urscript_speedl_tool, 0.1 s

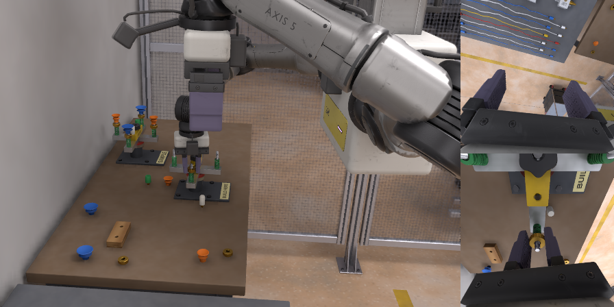R -90 610 1294, 0 100 0, 99 0 13, 24. L -24 205 618, 0 100 0, -4 0 100, 94. Base. Camera 1592, 1 40 92, 100 -4 0

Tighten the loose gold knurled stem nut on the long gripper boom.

speedl(in_tool([0.000, 0.000, 0.000, 0.00, 0.00, 0.00]), a=5) # right
rq_move(148) # right
speedl(in_tool([0.000, 0.000, 0.000, 0.00, 0.00, 0.00]), a=5) # left
rq_move(0) # left
set_base([0.000, 0.000, 0.00])
